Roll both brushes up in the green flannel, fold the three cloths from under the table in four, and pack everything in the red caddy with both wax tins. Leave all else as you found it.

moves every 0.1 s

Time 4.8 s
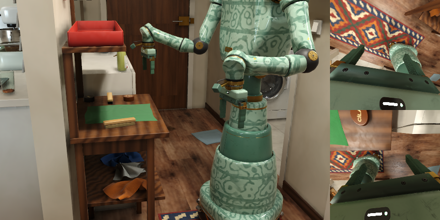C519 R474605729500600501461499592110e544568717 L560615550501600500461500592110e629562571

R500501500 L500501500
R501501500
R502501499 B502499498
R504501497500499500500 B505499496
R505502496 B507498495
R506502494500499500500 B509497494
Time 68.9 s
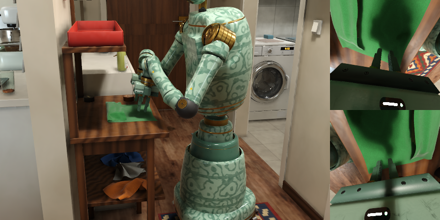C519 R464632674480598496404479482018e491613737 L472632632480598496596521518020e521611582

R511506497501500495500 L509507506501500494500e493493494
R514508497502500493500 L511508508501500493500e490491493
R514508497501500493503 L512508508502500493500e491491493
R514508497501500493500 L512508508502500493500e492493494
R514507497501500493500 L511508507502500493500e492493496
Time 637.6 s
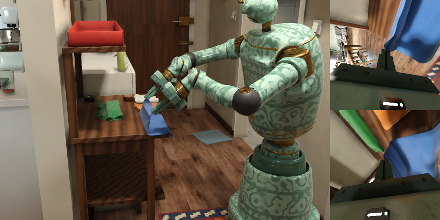C519 R474617637429565472570568478002e532589721 L486617581424564490563577512002e567587525

R486493497494507489500 L481491496501500491500
R486495497494508489500 L480493496502500490500
R485496497494508490500 L479495496502500490500
R484497497495508490500 L480497497502500491500
R484498496495507490500 L480500496502500492500
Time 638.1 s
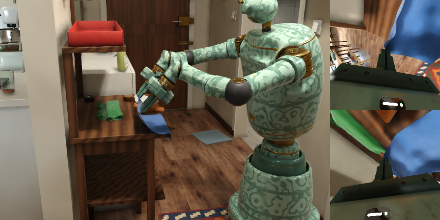C519 R465614635439575474577550461002e528585715 L475614579436577493575564514002e560581530

R484501497495508490500 L481504496502500493500
R484504497495508490500 L481507496501500493500
R484506497496508491500 L482509497501500494500
R484508497496508492500 L484510497501500494500
R485510496496508492500 L486511497501500495500
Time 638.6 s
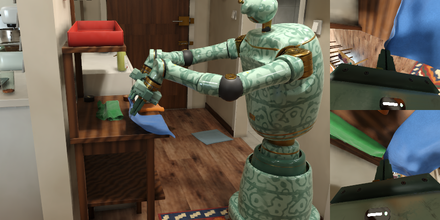C519 R457617633448582476578533447002e525583706 L465618577446584495583554515002e555579539

R485510496497507492500 L487510497501500496500
R486511497498505493500 L488511498501500497500
R487512497498504495500 L489511498500500497500
R487513498499504496500 L491511498500500497500
R488514498499503496500 L493510498500500498500
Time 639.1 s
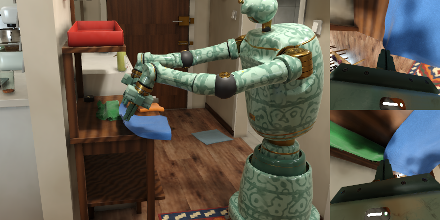C519 R449623632456587477576522439002e524583696 L459623576452587496586548516002e551580547

R490512498499503497500 L495509498501500499500
R495508498 L497506499500500499500
hold
R501501500500500500500
hold
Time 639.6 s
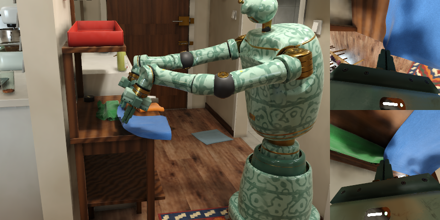C519 R447626631457587477575520437002e524583692 L458625576453588496587547516002e551580549

hold
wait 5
R500500501 L501500501
R500499503 L501500502
R500498505 L500500504
R500497506 L500500507
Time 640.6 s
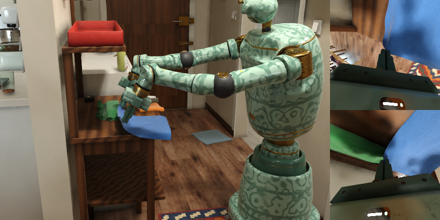C519 R447625632457588477575520437002e524583693 L458625576453588496587547516002e550580550

R500497508 L500500508
R499497509 L500500508501500500500
R499497510 L500499509
R499496510 L500499510
R500496510 L500499510
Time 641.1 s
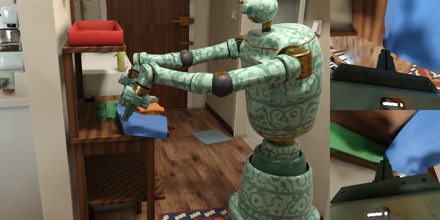C519 R446623637457587477575520437002e524583696 L458625581453588497587547516002e549580552

R500496510 L500500509
R499497509 L500500509
R499497509 L500500509
R500497509 L500500508500499500500
R500497508 L501500507
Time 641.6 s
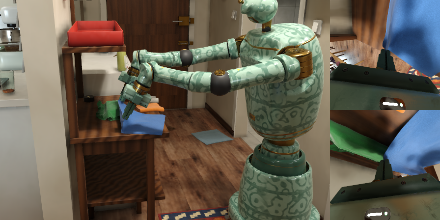C519 R446621642457587477575520437002e524582700 L457624585453588496587547517002e549579556

R500498506 L501500505
R500499503 L500500503
L500500501
hold
hold
hold
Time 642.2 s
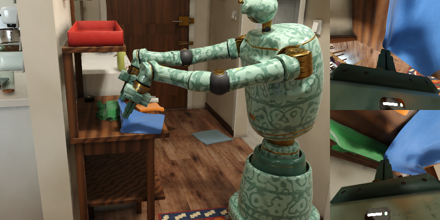C519 R446621643457588477575520437002e524582701 L457624587453588496586547517002e548579557

R504496499501499500500 L504496499
R507491498 L508491498
R510487496501498501500 L511487497e502492485
R511487496501498501500 L512486498
R512486496501498501500 L512486498
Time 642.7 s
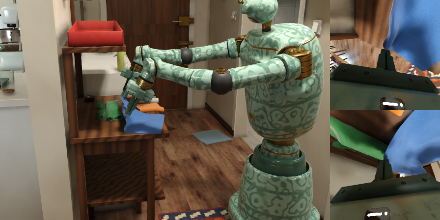C519 R449617642457587477576522439002e524580703 L460620586452588496586548517002e549577551

R513485496501498500500 L513484498
R515484496502497500500 L515483498
R516483496502497501500 L516483498
R517483497502497501500 L517482497500500499500
R517483498502496500500 L518481498
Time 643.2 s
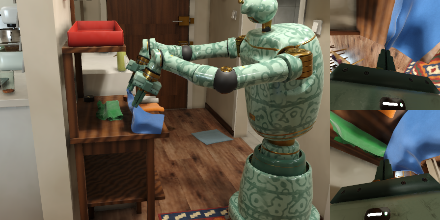C519 R457607640457587478579525444002e524577706 L468610585453588496586547517002e552574544

R518482498502495499500 L519481498
R520482498503494499500 L519481498500500498500
R521481499503494499500 L520480498501500497500
R522482500503494499500 L521480498501500497500
R522481500503493499500 L522480499501500497500
